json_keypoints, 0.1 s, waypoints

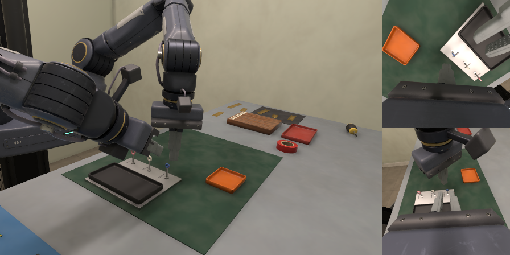R 573 64 900, -16 79 -59, 98 19 0, 16. L 548 150 851, 0 -1 -100, -65 -76 0, 0. Camera 958 -243 1125, -64 69 -34, 71 70 9
{"right": {"points": [591.4, -31.2, 970.8, 554.9, 60.6, 900.4, 590.7, 67.7, 900.5]}, "left": {"points": [547.6, 150.5, 971.2, 541.5, 142.2, 851.2, 554.5, 157.4, 851.2]}}

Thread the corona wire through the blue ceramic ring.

{"right": {"points": [591.4, -28.5, 968.0, 555.0, 63.1, 897.1, 590.7, 70.2, 897.2]}, "left": {"points": [548.5, 145.0, 971.9, 542.4, 136.7, 851.9, 555.4, 151.9, 851.9]}}
